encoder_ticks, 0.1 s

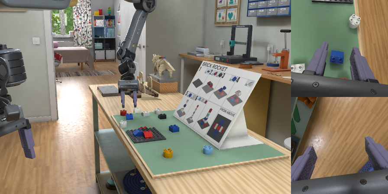R joints 20 -2 8 76 44 -92 116, 532 -311 933, 7 10 -99, 22 -97 -8, 94. L joints 25 77 -123 104 43 2 -132, 180 359 878, 55 -43 -72, -61 -79 0, 44. Torso joints 610. Base. Camera 1183 -525 1235, -69 68 -23, 70 71 0
2275,2025,2138,2908,2552,996,3370,94,2336,2920,645,3232,2540,2070,549,44,610,0,0,2048

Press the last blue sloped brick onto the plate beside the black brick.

2275,2025,2138,2908,2552,996,3370,94,2327,2897,649,3206,2547,2067,559,44,610,0,0,2048
